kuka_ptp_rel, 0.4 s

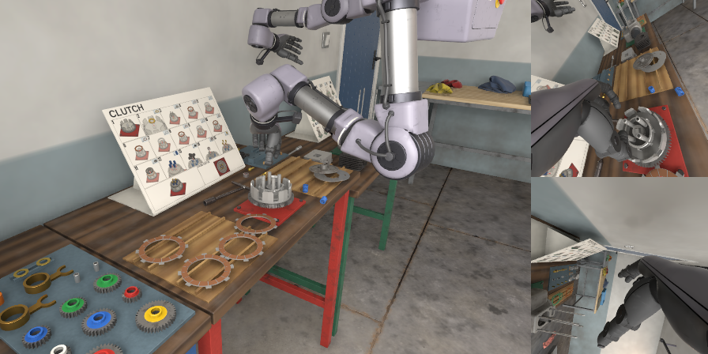R joints 71 -4 17 104 97 -152, 643 -365 338, -59 -67 -45, 68 -71 16, 96, tips 15 -12 123, 26 105 124, 5 106 125, -16 106 122, -40 102 103. L joints -20 4 133 33 -89 -48, 305 195 136, 0 1 -100, -55 83 1, 25, tips 15 -20 109, 24 -76 110, 5 -43 74, -11 -40 66, -27 -37 59. Torso joints 599. Base. Camera -277 896 492, 60 -69 -40, -75 -66 2

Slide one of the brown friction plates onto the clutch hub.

R: PTP_REL {A1 0.93, A2 0.17, A3 -1.95, A4 0.10, A5 -0.37, A6 0.93}
L: PTP_REL {A1 -0.01, A2 -0.73, A3 -0.04, A4 -0.43, A5 -0.22, A6 -0.40}
L: GRIP(15.2)
L: SET_thumb({thumb_x 0.0, thumb_y -1.0, thumb_z -0.1})
L: SET_index({index_x -0.8, index_y 6.4, index_z -0.1})
SET_base({forward -5.4, left -23.1, turn_left 2.13})
